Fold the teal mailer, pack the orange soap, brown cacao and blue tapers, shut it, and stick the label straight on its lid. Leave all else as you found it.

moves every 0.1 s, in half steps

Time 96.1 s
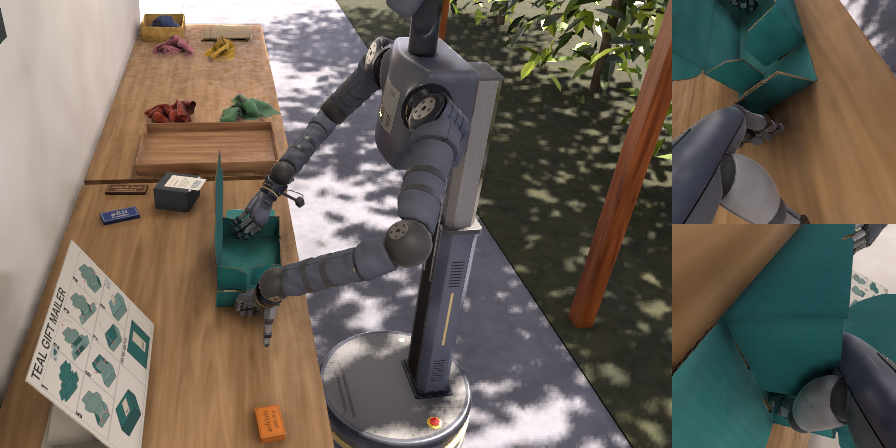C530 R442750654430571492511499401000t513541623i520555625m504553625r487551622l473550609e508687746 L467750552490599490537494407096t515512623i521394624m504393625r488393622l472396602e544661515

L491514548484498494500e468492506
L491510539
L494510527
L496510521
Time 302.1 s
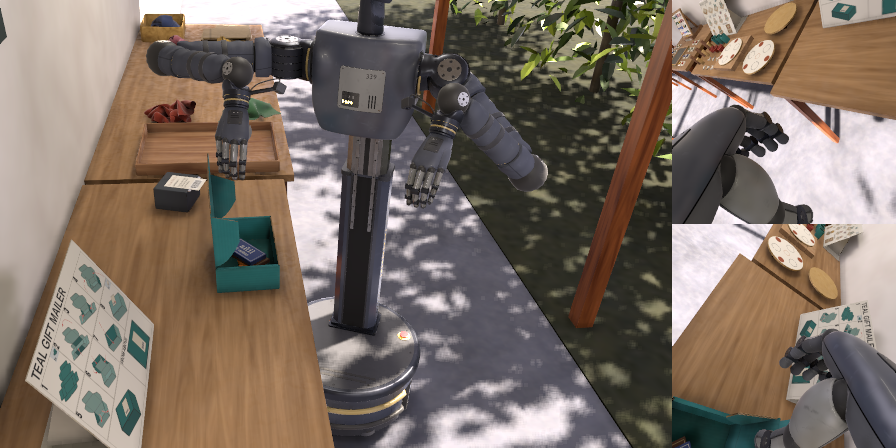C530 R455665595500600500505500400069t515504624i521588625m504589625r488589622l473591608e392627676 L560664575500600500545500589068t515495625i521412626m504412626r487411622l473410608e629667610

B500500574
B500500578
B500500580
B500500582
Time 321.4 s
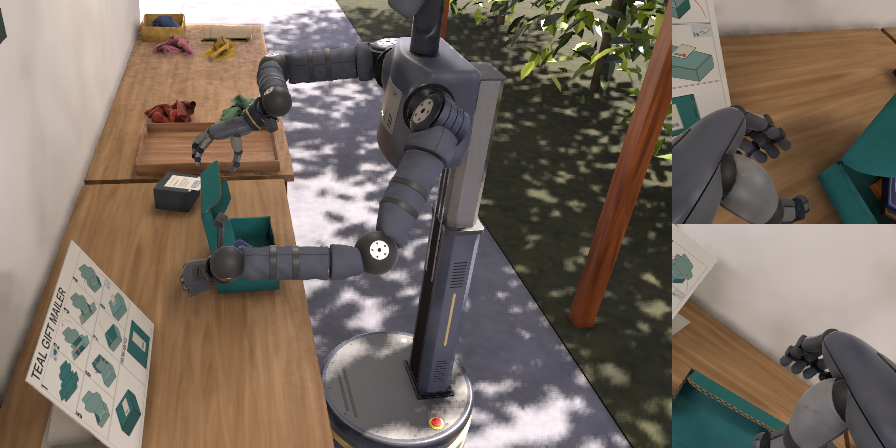C530 R433673613472596494406471481074t515502625i522591625m503591625r488592621l473592608e463641703 L436719563517567572598478497050t515486624i521421625m503421625r487420622l473418610e531681535

R442502465 L463520530
R439506462501502497500 L458524532
R452522471e500498471 L459528540
R473538484499500498500 L463528550
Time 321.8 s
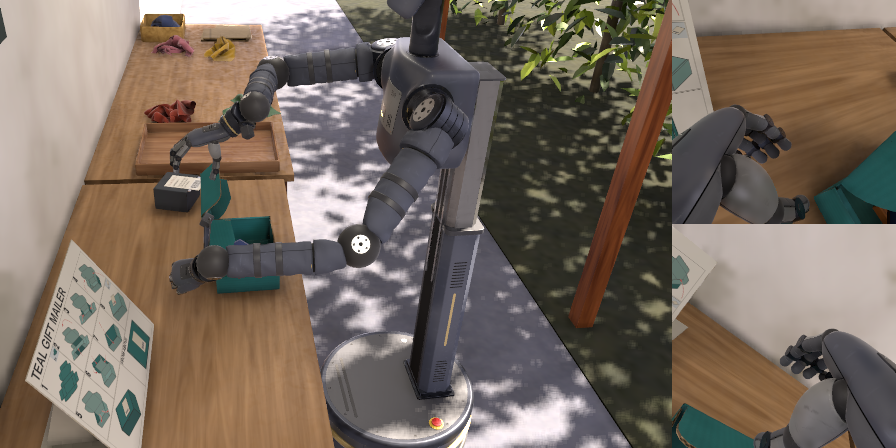C530 R421676606474597496405474481074t515502625i522591625m503591625r488592621l473592608e463640695 L427725571518567572597478497050t515486624i521421625m503421625r487420622l473418610e522681542

R489544494 L470530555
R498540501 L473532558
R505526502 L477532556
R514514502 L482534557
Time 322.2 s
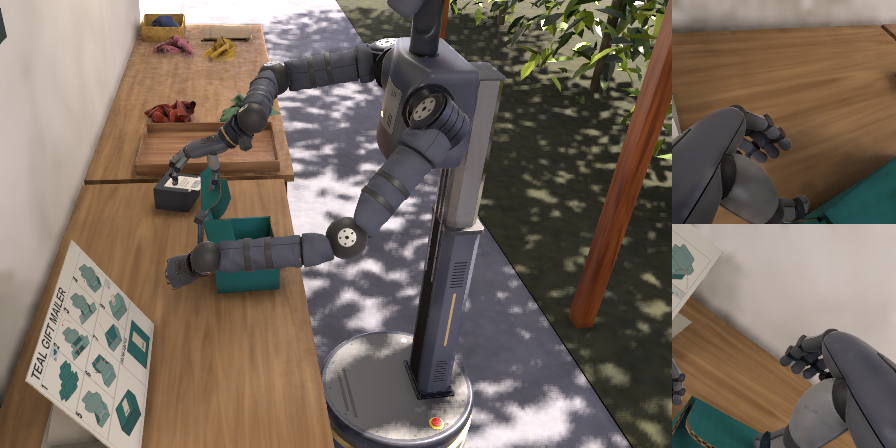C530 R421683606475597495405474481074t515502625i522591625m503591625r488592621l473592608e463644695 L421731583517567572597478497050t515486624i521421625m503421625r487420622l473418610e516683550

R528510505 L489538558
R541510508 L495538557
R556516512e500504511 L500538553
R570526514 L503534545
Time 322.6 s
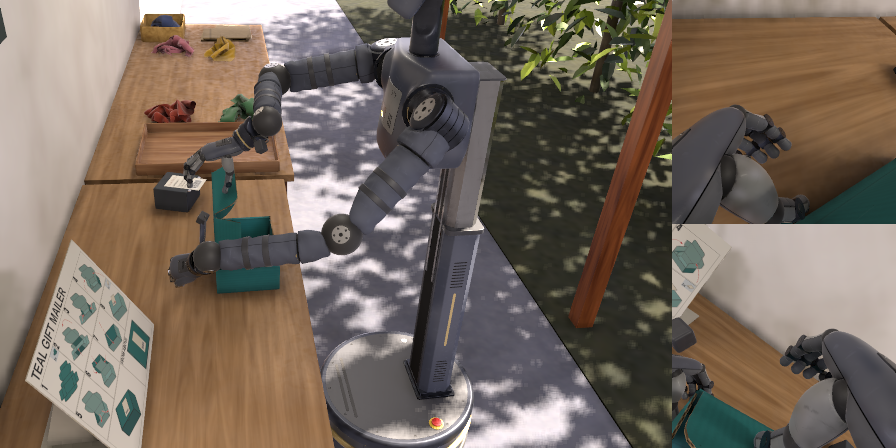C530 R429684608474597495405474481073t515503625i522591625m503591625r488592621l473592608e464646697 L420738594517567572597478497050t515486624i521421625m503421625r487420622l473418610e514685558

R575534515 L505528535
R572542514 L503522525
R567548513 L501512513
R560554512t500498499e510530498
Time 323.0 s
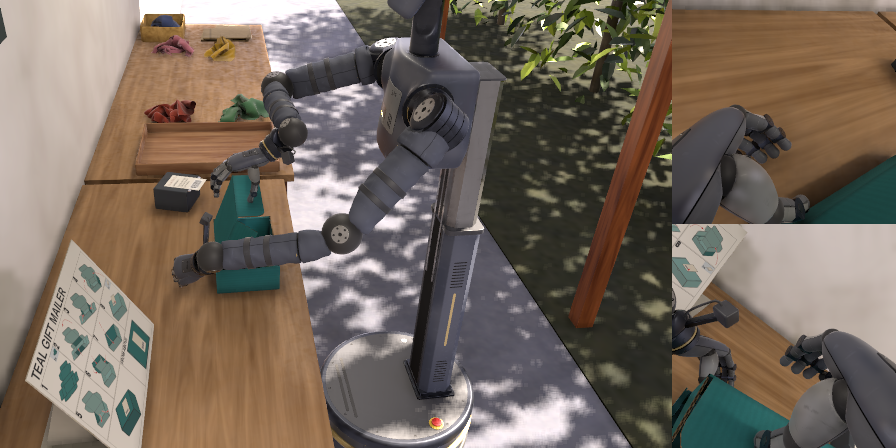C530 R447694611474596495405474481072t515504625i522591625m503591625r488592621l473592608e465653698 L421742600517567572598478497050t515486624i521421625m503421625r487420622l473418610e514687562

R555560510e510528498
R548562509e512532497 L500502500
R538566507t499498500e514534496
R524568505e514534496
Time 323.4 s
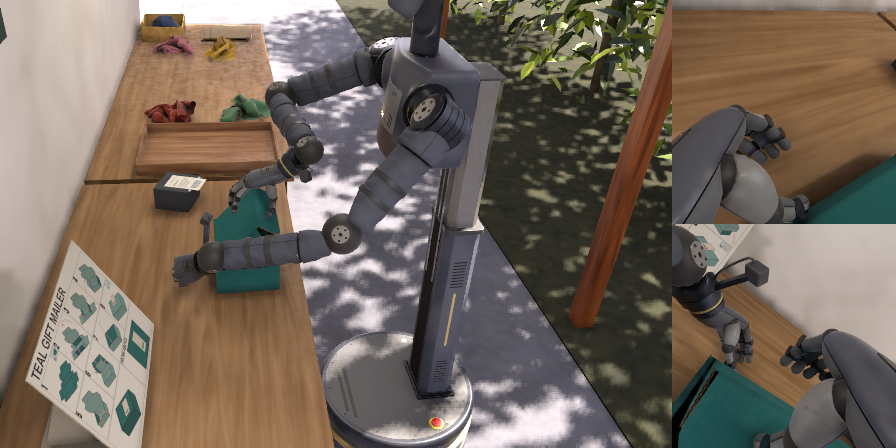C530 R456707613475597495405474481075t515501624i522591625m503591625r488592621l473592608e468660698 L421742600517567572598478497050t515486624i521421625m503421625r487420622l473418610e514687561

R512564503e513528499
R503558501e511524500
R493552499t500503501e510518498
R488546499
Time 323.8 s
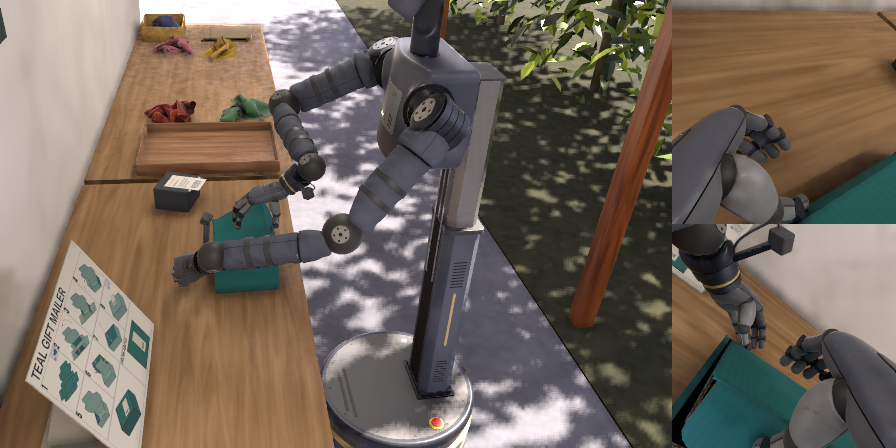C530 R458717613475597495405475481078t514498624i522591625m503591625r488592621l473592608e471665697 L421742600517567572598478497049t515485624i521421625m503421625r487420622l473418610e514687561

R489528500t501506501
Rt501509501 Lt500502500
Rt501510501
Rt501511501 Lt499503500
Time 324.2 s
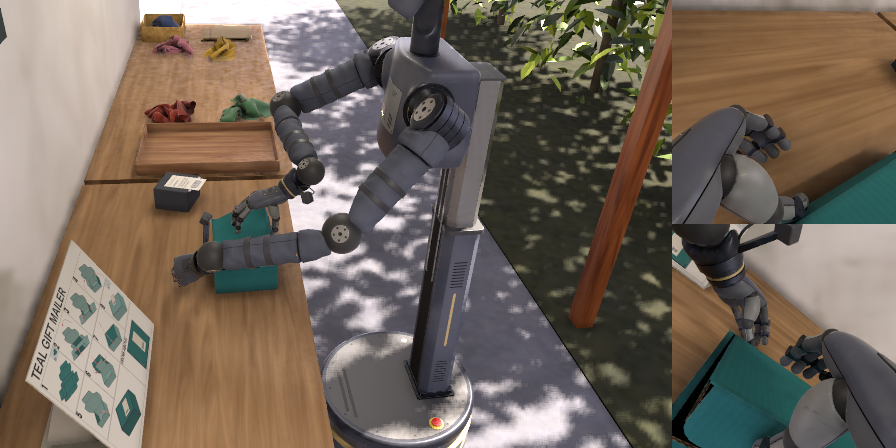C530 R457720613475597495405475481079t514497624i522591625m503591625r488592621l473592608e471667697 L421742600517567572598478497048t515484624i521421625m503421625r487420622l473418610e513687562

Rt501512501
Rt501512501
Rt501512501 Lt500504500
Rt501512501
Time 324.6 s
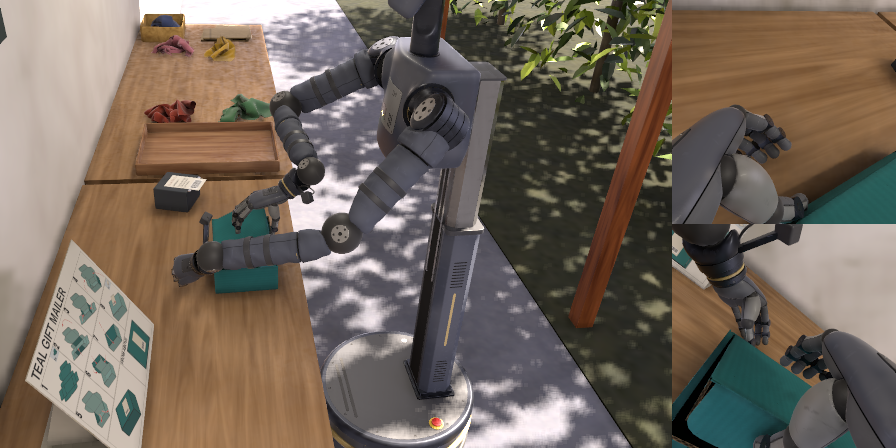C530 R457720613475597495405475481076t515500624i522591625m503591625r488592621l473592608e471667697 L421742600517567572598478497048t515484624i521421625m503421625r487420622l473418610e513687562

hold
Rt502511501 Lt500505500
Rt502511501
hold
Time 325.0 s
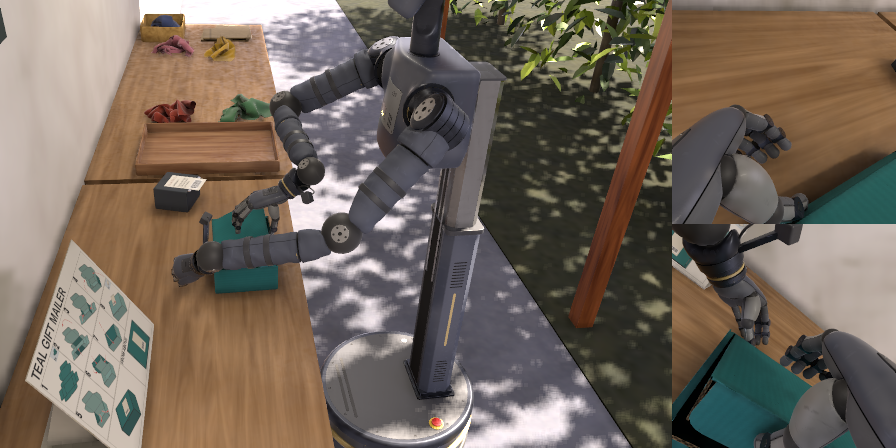C530 R457720613476597495405475481074t515502624i522591625m503591625r488592621l473592608e471667697 L421742600517567572598478497048t515484624i521421625m503421625r487420622l473418610e513687562

Rt502511501 Lt500506500
hold
hold
Lt500506500
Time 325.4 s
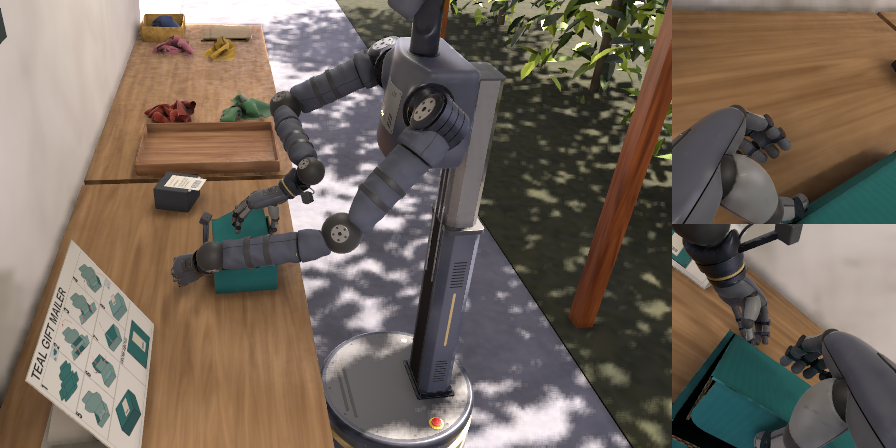C530 R457720613476597495405475481073t515503625i522591625m503591625r488592621l473592608e471667697 L421742600517567572598478497048t515484624i521421625m503421625r487420622l473418610e513687562

Lt500507500
R491504500
R492516497499502503500
R494530496t502509500
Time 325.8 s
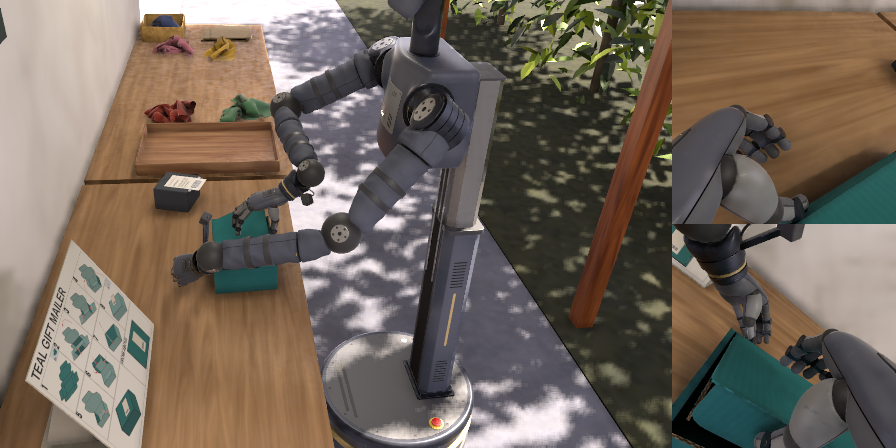C530 R458722613475597495405475481074t514502624i522591625m503591625r488592621l473592608e472667697 L421742600517567572598478497049t514485624i521421625m503421625r487420622l473418610e513687562

R497532497500502504500
R499530498499502507500t503510501 Lt501507500
R500524500498502510500 L503506501
R502520499498500510500e504506494 Lt501508500
